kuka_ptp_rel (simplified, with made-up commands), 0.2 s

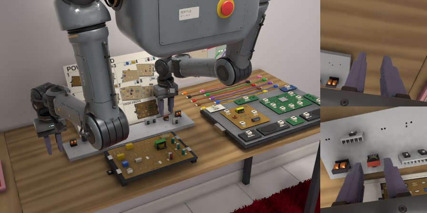R joints 8 2 -10 72 -20 -79 29, 455 -176 47, 0 0 -100, 0 100 0, 34. L joints -15 -4 11 103 14 -87 -25, 330 321 93, 0 0 -100, -1 100 0, 25. Torso joints 656. Base. Camera -787 451 840, 79 -38 -49, -45 -89 -2

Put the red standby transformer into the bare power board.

R: PTP_REL {A1 1.80, A2 1.26, A3 -1.99, A4 -4.88, A5 -2.07, A6 3.90, A7 3.39}
L: PTP_REL {A1 -0.02, A2 0.03, A3 -0.01, A4 0.11, A5 0.01, A6 -0.10, A7 0.01}
